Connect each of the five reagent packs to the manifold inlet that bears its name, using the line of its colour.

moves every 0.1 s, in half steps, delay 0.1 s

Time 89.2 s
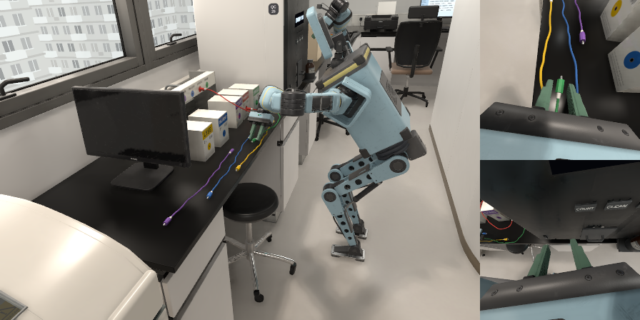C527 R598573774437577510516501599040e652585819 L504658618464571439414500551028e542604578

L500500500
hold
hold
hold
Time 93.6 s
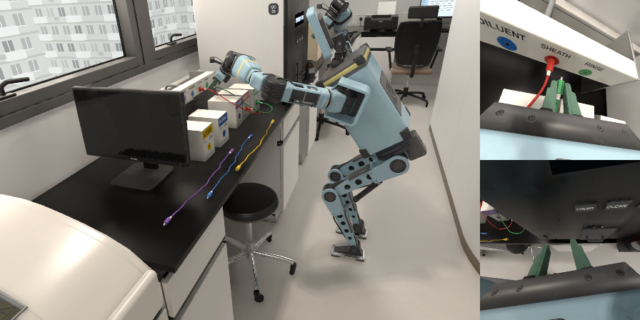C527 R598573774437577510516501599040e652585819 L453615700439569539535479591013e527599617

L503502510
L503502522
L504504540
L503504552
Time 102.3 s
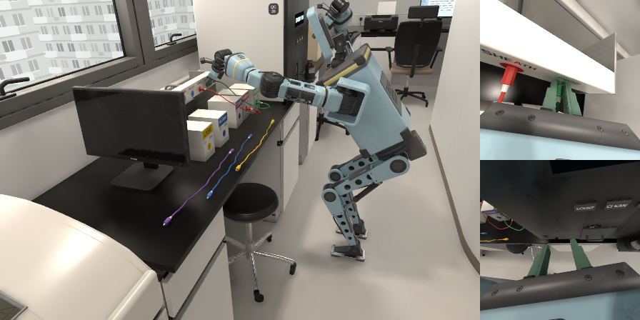C527 R598572774437577510516501599040e652585819 L448614718454572552533460585013e526601641

L494506506
L502506502
L514506497
L529500481498500500500
L540488460
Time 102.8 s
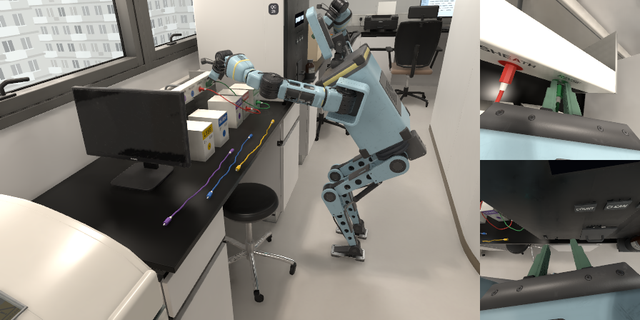C527 R598573774437577510516501599040e652585819 L449616718454572552533460585013e526602637

L539480436494502504500
L536476418492504506500e507490408
L535474408490504505500e515486407
L537474406490502505500
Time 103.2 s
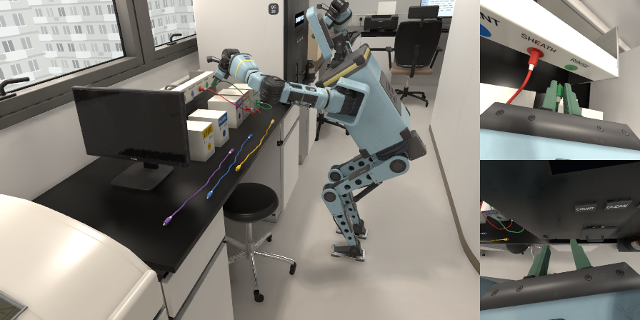C527 R598573774437577510516501599040e652585819 L456612707452572550535463586013e526601620

L539482406490498505500
L541492404490492505500
L541506406490484505500
L543518408490476503500
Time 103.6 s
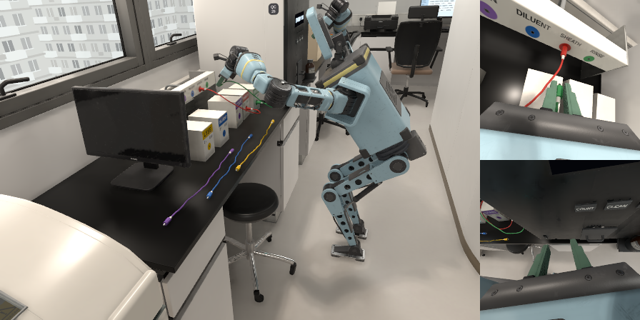C527 R598573774437577510516501599040e652585819 L465608684448573543535472590013e531601600

L545528408492470502500e536508426
L545534410492468502500e539506432
L545536410492466500500
L546538412492466500500
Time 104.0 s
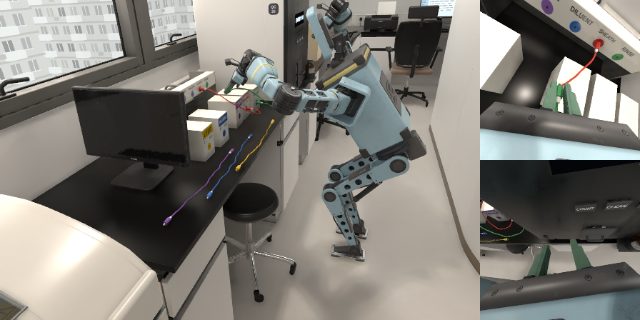C527 R598573774437577510516501599040e652585819 L475614663438573527516479596013e538603583

L544538414492466502500
L540542420492466502500
L535550434492466500500
L528558451490466499500
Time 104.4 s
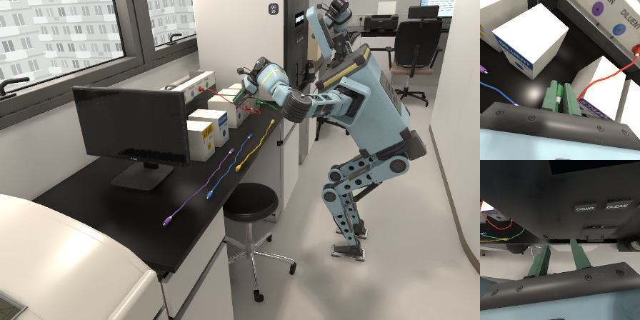C527 R598573774437577510516501599040e652585819 L484622644432573506491484598013e546607572

L519566471488466499500
L511572485488466499500e477508523
L506580498488466499500e468506534
L504582504488468499500e462512542
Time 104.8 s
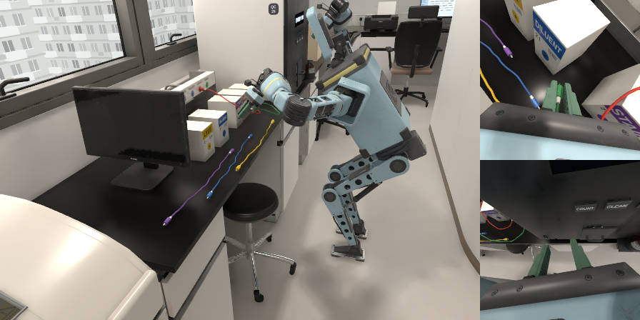C527 R598573774437577510516501599040e652585819 L489636637434573482466491593013e545611573

L502578506490472499500e462514546
L502570506492476498500
L502550504494486498500
L502532502
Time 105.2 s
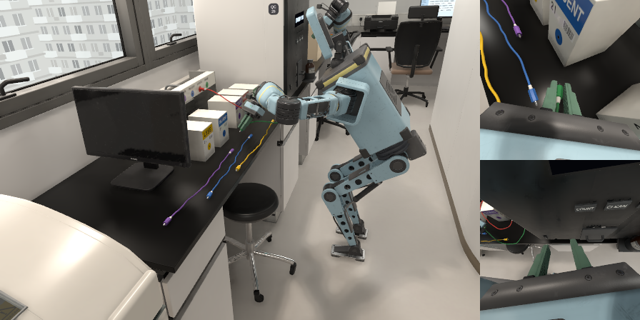C527 R598573774437577510516501599040e652585819 L489653638440571463446499584013e537614582

hold
L500504500
hold
hold
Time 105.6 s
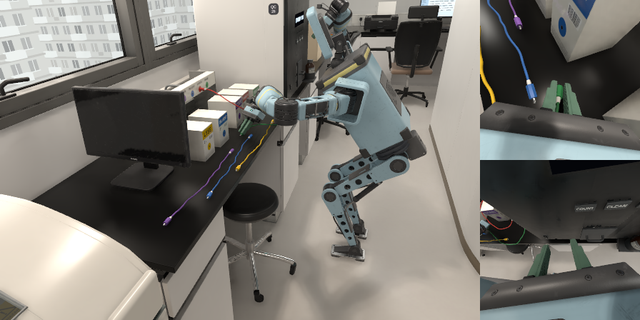C527 R598573774437577510516501599040e652585819 L489657638441570460444500583013e536615584

L500500500500500500500
hold
hold
hold
L500500500500500500510
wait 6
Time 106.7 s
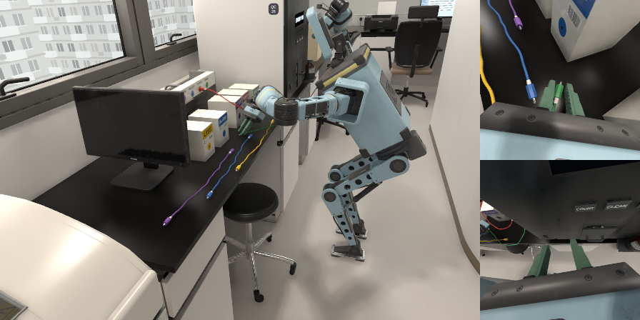C527 R598573774437577510516501599040e652585819 L489657638441570460444500583023e536615584

hold
L500502500
L500508500
L500512498
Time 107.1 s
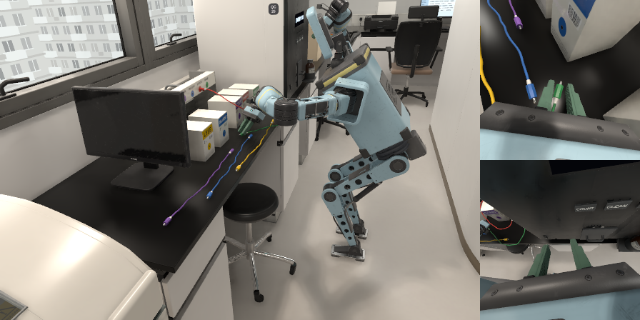C527 R598573774437577510516501599040e652585819 L489657638441570460444500583023e536615584

L500506498502500498500
hold
L500500500500500500500
hold
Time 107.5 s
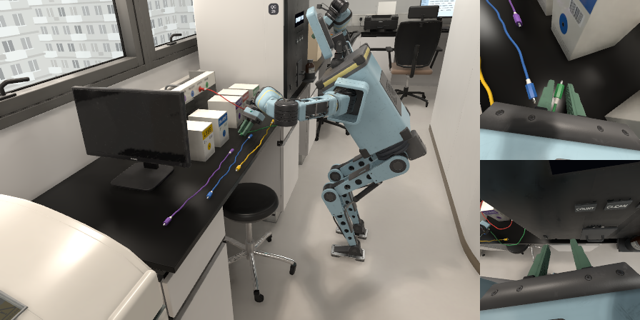C527 R598573774437577510516501599040e652585819 L489658638442571461444500583023e536616583

hold
hold
L502500502500502500500
L504502506500508500500
L505502510500514500500
